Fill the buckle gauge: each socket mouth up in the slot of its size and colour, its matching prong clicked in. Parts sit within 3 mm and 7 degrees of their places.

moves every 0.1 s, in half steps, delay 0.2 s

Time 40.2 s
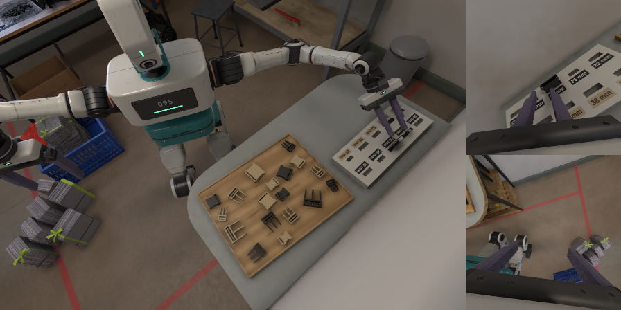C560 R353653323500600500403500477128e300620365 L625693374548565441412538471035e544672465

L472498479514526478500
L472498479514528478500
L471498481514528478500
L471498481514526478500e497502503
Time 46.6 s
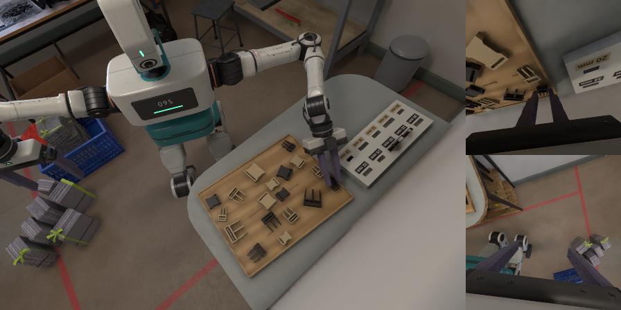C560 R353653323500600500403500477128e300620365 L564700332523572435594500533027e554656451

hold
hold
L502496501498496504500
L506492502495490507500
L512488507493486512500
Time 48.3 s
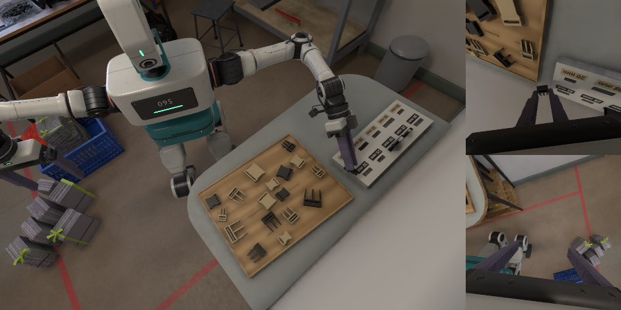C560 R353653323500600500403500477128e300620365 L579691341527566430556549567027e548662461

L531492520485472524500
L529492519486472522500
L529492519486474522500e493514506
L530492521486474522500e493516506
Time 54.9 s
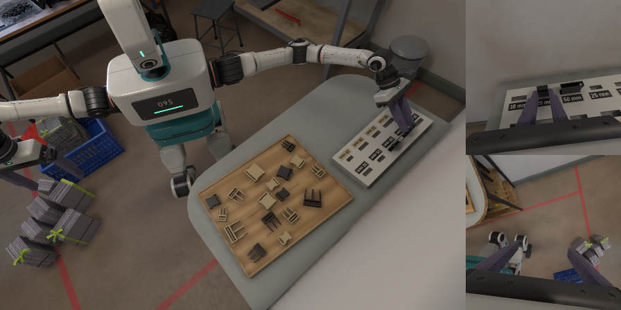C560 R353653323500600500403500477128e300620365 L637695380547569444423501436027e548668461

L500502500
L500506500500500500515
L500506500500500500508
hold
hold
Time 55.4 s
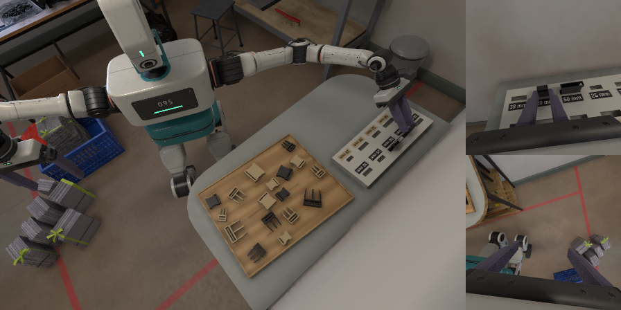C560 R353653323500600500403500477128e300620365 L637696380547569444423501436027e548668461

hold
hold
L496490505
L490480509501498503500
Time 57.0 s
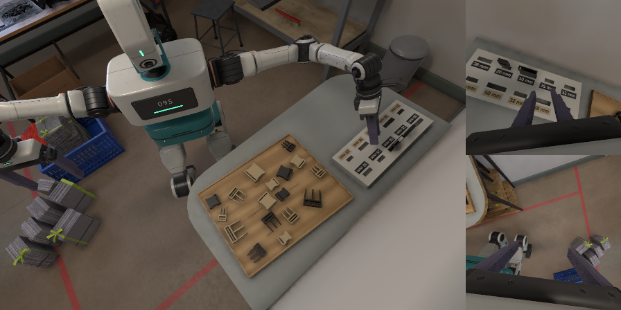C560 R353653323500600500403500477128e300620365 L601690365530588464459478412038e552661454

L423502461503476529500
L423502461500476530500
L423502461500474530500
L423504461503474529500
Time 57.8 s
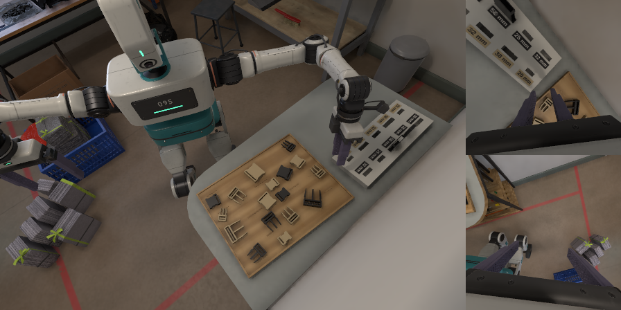C560 R353653323500600500403500477128e300620365 L567691349501597474507474404038e557649438

L423506461501474529500
L423506461503476529500
L423508461503476529500e499482471
L423508461501474529500
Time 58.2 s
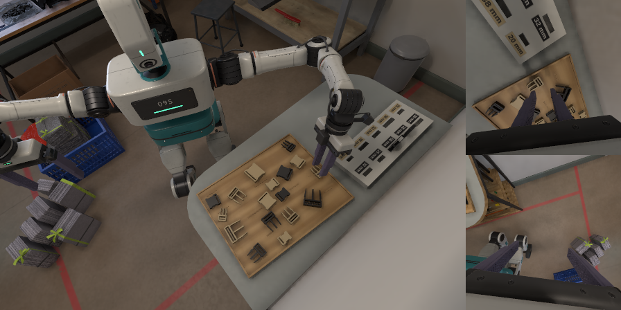C560 R353653323500600500403500477128e300620365 L552692341488596475528479406038e558646431

L423508461501474529500
L427512463501476529500
L438514467501480524500
L450514474500484520500
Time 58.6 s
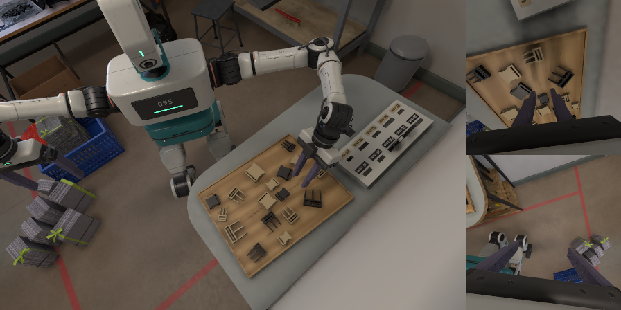C560 R353653323500600500403500477128e300620365 L533694332471592473551491415038e558643425

L464514483500488515500
L479512489500492511500
L491508496
hold
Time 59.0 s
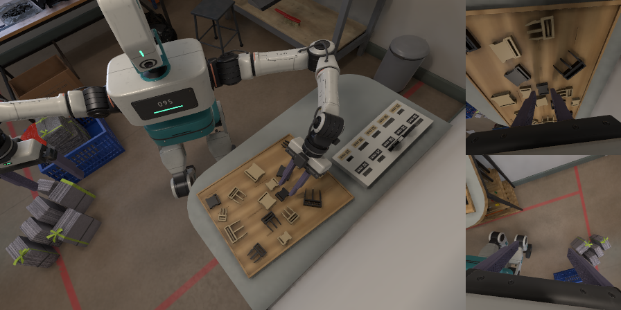C560 R353653323500600500403500477128e300620365 L523697327462587469562499421038e558643422

L502500501500500500500
hold
L500500500
L500510500
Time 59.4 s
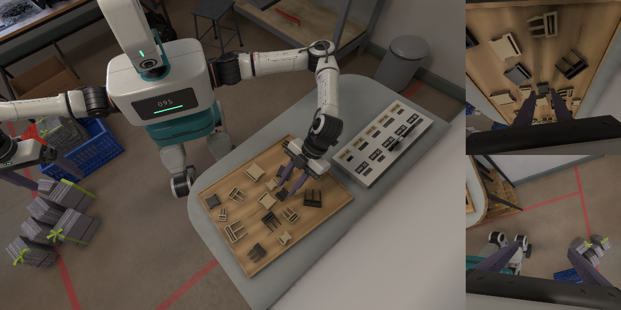C560 R353653323500600500403500477128e300620365 L523698326461587469562500422038e558644422

L501520498
L501524498
L500522500
L499516502
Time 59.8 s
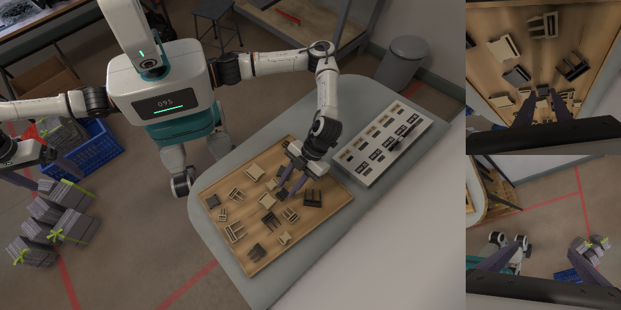C560 R353653323500600500403500477128e300620365 L523701326461587469562500422038e558644422

L500510500
hold
hold
L500500500500500500462
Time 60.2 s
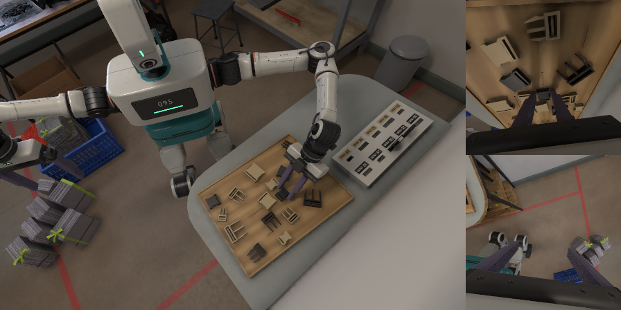C560 R353653323500600500403500477128e300620365 L523704326461587469562500422038e558645422

hold
hold
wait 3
L500498500
L500492500
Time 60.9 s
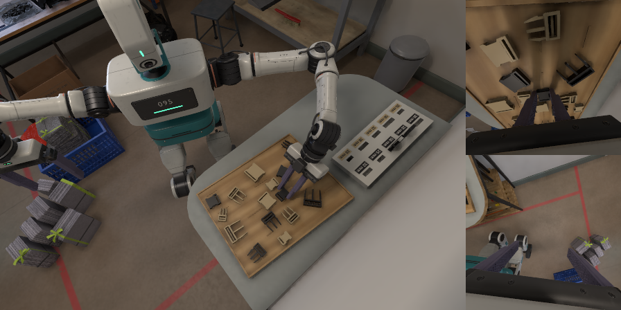C560 R353653323500600500403500477128e300620365 L523704326461587469562500422032e558645422

L500484500
L500480500
L500480500
L500486500
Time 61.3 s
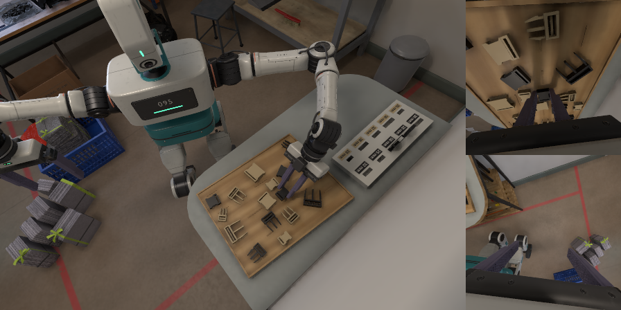C560 R353653323500600500403500477128e300620365 L523702326461587469562500422032e558645422

hold
hold
hold
L506496502500502496500
L514490504499506491500
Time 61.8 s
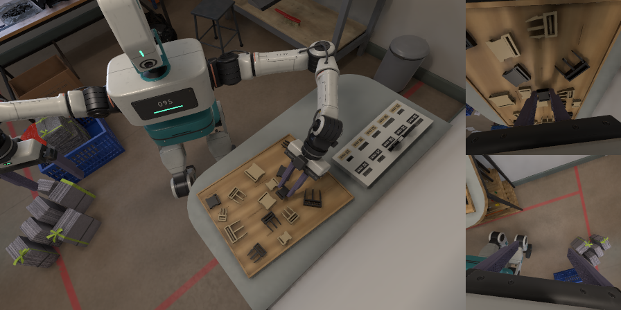C560 R353653323500600500403500477128e300620365 L523699326461587469562500422032e558644422

L525486508498512484500
L535486510498514480500
L542486513498518475500
L549486517499520471500e498486504
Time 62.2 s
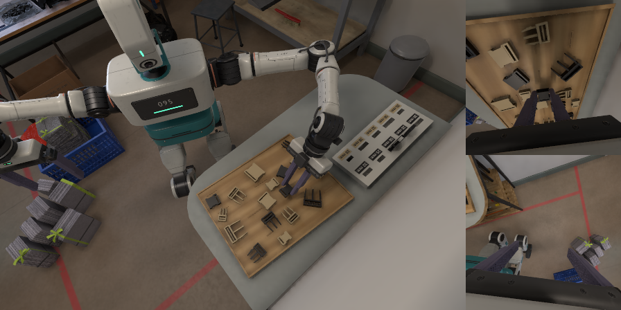C560 R353653323500600500403500477128e300620365 L527697327467589470557494418032e558644422

L551488517498520469500
L553490518498520469500
L553494518497520471500
L554492516497522471500
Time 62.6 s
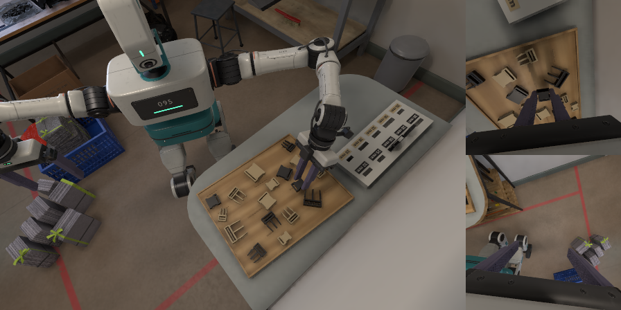C560 R353653323500600500403500477128e300620365 L536695330480594472544483412032e558642423

L554492516498522469500
L553492518498520469500
L553494518497520471500
L553494518497520471500
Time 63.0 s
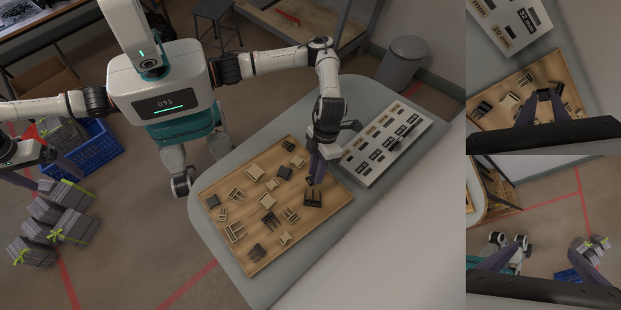C560 R353653323500600500403500477128e300620365 L549693335499596472521472406032e558643426

L553494518497520471500
L553494518497520471500
L553494518497520471500
L553496518498520469500
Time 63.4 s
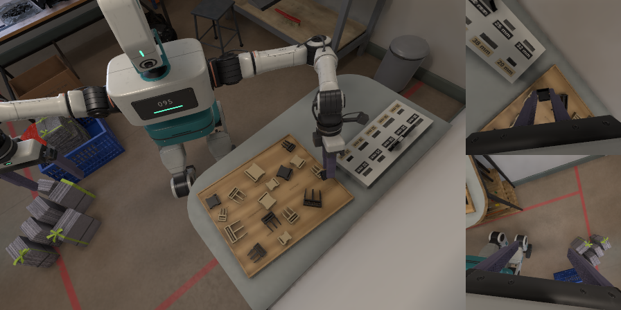C560 R353653323500600500403500477128e300620365 L561691339516593468499468405032e558646432

L554496516498520469500
L554496516497520471500
L553496518497520471500
L553498518497522471500
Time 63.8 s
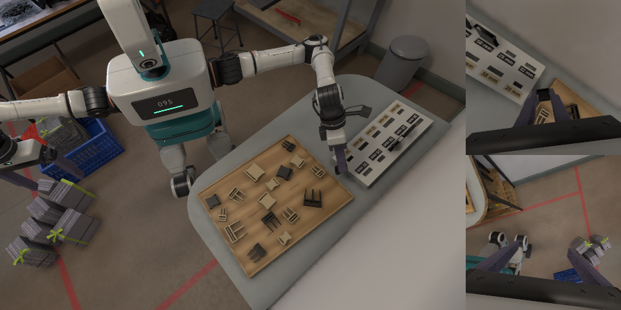C560 R353653323500600500403500477128e300620365 L573690342531587462477468408032e557650439

L553498518497522471500e485536541
L555498519497520471500
L554498516497520471500
L553500518497520471500
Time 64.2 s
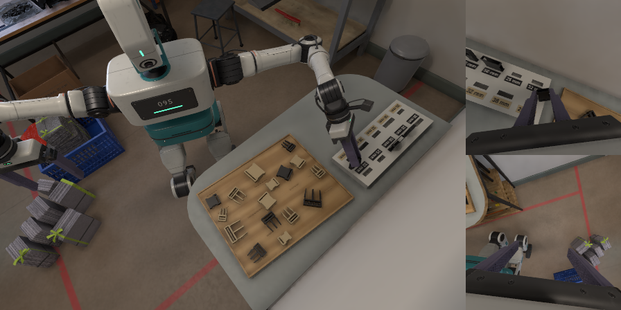C560 R353653323500600500403500477128e300620365 L584690346543578454456474414032e555656448

L553500518495520470500
L553500518496520468500
L553502518498520469500
L551504517497520471500e474526535
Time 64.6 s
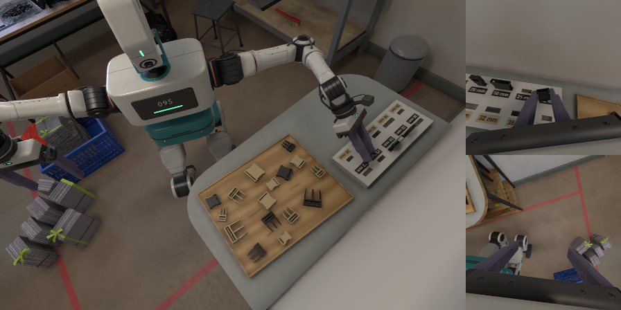C560 R353653323500600500403500477128e300620365 L596690350551566445439484423032e550663458

L546508515498518475500e477524529
L536508513498514480500
L522510509499510487500
L511512505499506491500
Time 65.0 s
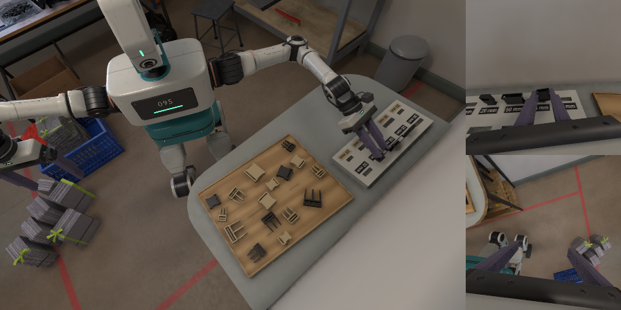C560 R353653323500600500403500477128e300620365 L606691353555555437427495432032e545668465

L506506502500504496500
L502502501499502497500
hold
L500500500
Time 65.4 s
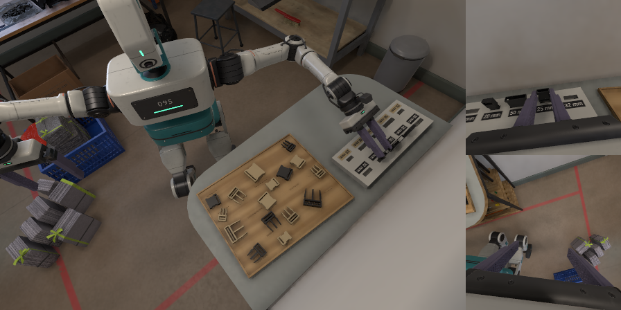C560 R353653323500600500403500477128e300620365 L609693354555550434423501436032e543669468

hold
L500504500
L500508500
L500510500502500501500
L500510500
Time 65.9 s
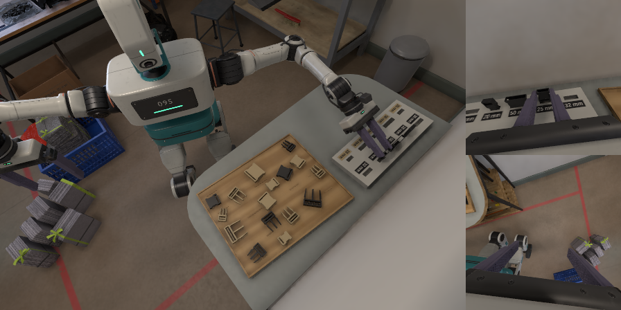C560 R353653323500600500403500477128e300620365 L609693354556550434423501436032e543669468

L498510499
L500510500
L500512500
L500516500
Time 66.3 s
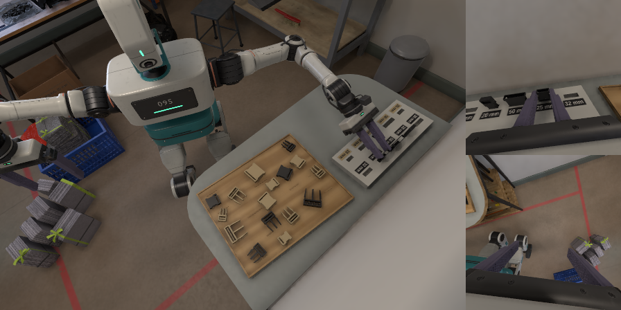C560 R353653323500600500403500477128e300620365 L609695354555551434423501436032e543669468

L500514500
L500510500
L500506500
L499504502
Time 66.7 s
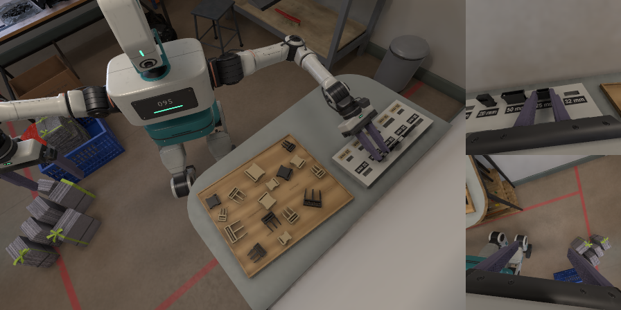C560 R353653323500600500403500477128e300620365 L609698354556550434423501436032e543669468

hold
hold
L500502500500500500514
L500502500500500500508
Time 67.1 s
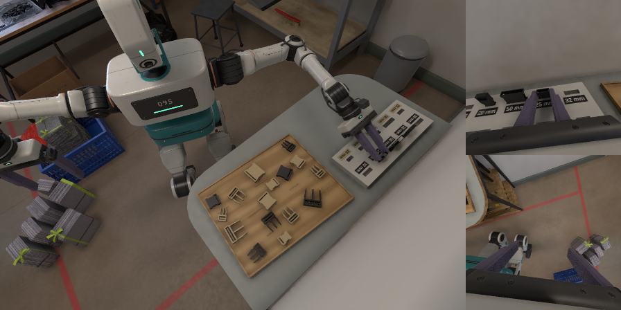C560 R353653323500600500403500477128e300620365 L609699354556550434423501436032e543669468

hold
hold
hold
hold
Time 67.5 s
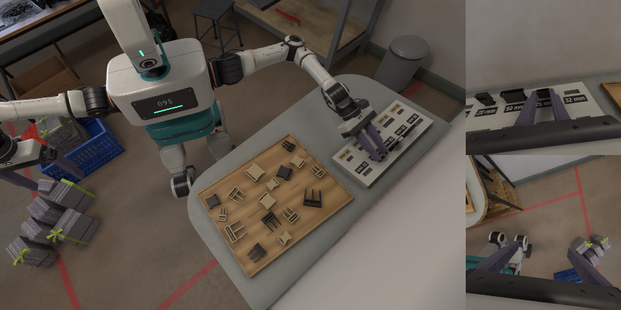C560 R353653323500600500403500477128e300620365 L609699354556550434423501436032e543669468

hold
hold
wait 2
L496488505
L489478511502500501500
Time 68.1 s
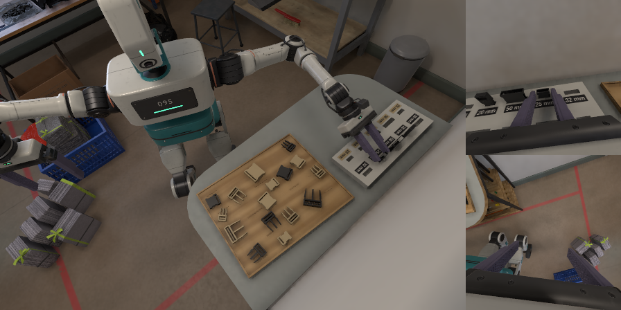C560 R353653323500600500403500477128e300620365 L609699354556550434423501436040e543669468

L480476511506498507500
L471478512512498512500e506492496
L456482512518498519500e512490488
L443488513523498523500
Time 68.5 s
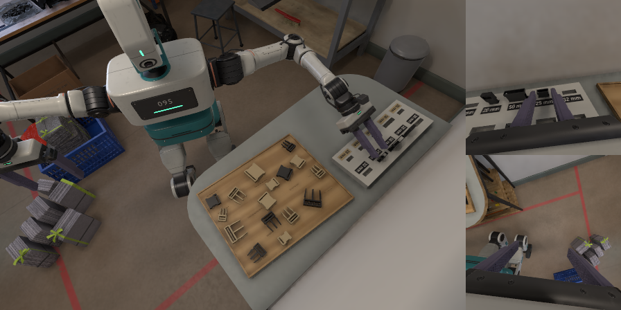C560 R353653323500600500403500477128e300620365 L606695356554554436424501436040e542668469

L435492514527498524500
L434496513528498525500
L434498513526496526500
L432498512526496526500
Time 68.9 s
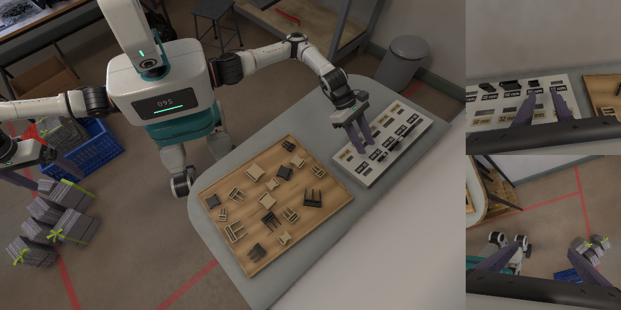C560 R353653323500600500403500477128e300620365 L594692359545572448424500435040e545665466

L432500512528498527500
L434500511528498527500
L434502511528496527500
L434502513528496527500
